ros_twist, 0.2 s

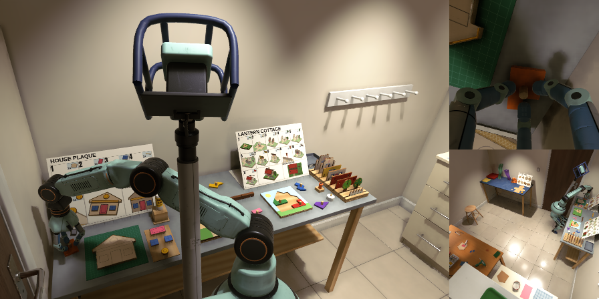R 276 599 30, -1 0 -100, 1 100 0, 25, tips 0 -21 147, 18 11 147, -18 10 146. Base. Camera -640 329 893, 83 -29 -47, -30 -95 6

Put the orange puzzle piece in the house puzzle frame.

twist: {linear: {x: 0.000, y: 0.001, z: -0.010}, angular: {x: 0.00, y: 0.00, z: 0.00}}
gripper: {position: 0.026}
thumb: {thumb_x: 0.000, thumb_y: 0.000, thumb_z: 0.000}
index: {index_x: 0.000, index_y: 0.000, index_z: 0.000}
middle: {middle_x: 0.000, middle_y: 0.000, middle_z: 0.000}
cmd_vel: {linear: {x: 0.000, y: 0.000}, angular: {z: 0.00}}
